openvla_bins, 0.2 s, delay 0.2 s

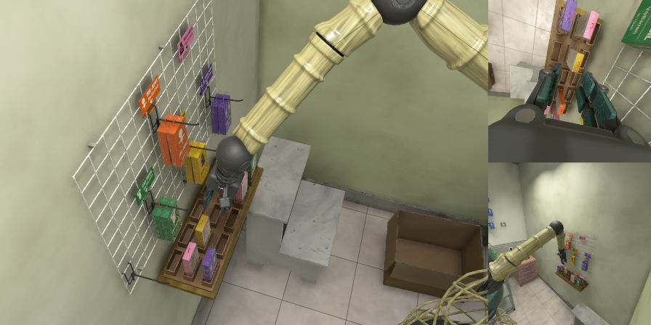R -73 108 1262, -22 55 81, -93 -38 1, 38. Base. Camera 1301, 0 -63 -78

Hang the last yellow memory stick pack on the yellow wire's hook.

116 134 138 128 128 128 86 128 128 128
